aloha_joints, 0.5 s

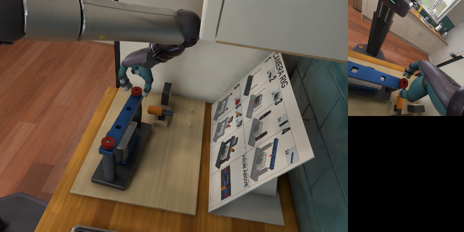R joints -4 75 61 55 -28 96 -124, 500 293 170, 0 1 -100, -99 14 0, 38, tips 15 20 124, 24 73 125, 6 74 125, -10 40 66, -21 39 60. Torso joints 865. Camera 753 -267 643, -18 72 -68, 94 33 10
[-0.065, 1.304, 1.057, 0.961, -0.493, 1.669, -2.157, 0.40, 0.015, 0.020, 0.124, 0.024, 0.073, 0.125, 0.006, 0.074, 0.125, -0.010, 0.040, 0.066, -0.021, 0.039, 0.060, 0.865]

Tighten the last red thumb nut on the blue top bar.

[-0.085, 1.310, 1.050, 0.943, -0.513, 1.701, -2.198, 0.33, 0.015, 0.025, 0.124, 0.024, 0.068, 0.125, 0.006, 0.068, 0.125, -0.010, 0.040, 0.065, -0.021, 0.039, 0.059, 0.865]
